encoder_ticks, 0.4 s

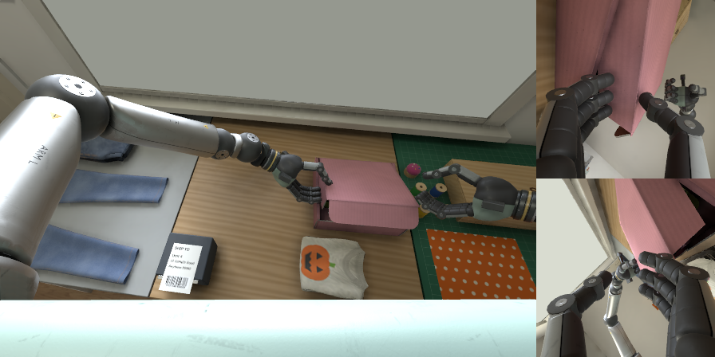R joints 82 109 -112 117 -16 35 -93, 414 -380 209, 53 72 -45, -67 3 -74, 32, tips 0 -26 145, 23 24 146, 0 24 147, -23 24 146. L joints 84 15 -131 83 12 33 -84, 468 -150 117, -27 -87 -42, 30 -49 82, 31, tips 0 26 145, 23 -22 147, 0 -23 146, -23 -24 147. Torso joints 749. Base. Head 0 57. Camera 123 -3 702, 54 0 -84, 0 -100 0
2983,3285,770,3375,1870,2448,984,32,0,-26,145,23,24,146,0,24,147,-23,24,146,3004,2215,557,2990,2187,2419,1097,31,0,26,145,23,-22,147,0,-23,146,-23,-24,147,749,0,0,2048,2047,2699

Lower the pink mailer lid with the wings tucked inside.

2950,3310,917,3489,1701,2278,931,32,0,-26,146,23,24,146,0,24,147,-23,23,146,3003,2214,557,2990,2186,2419,1097,30,0,25,145,23,-22,147,0,-22,146,-23,-23,146,749,0,0,2048,2047,2699
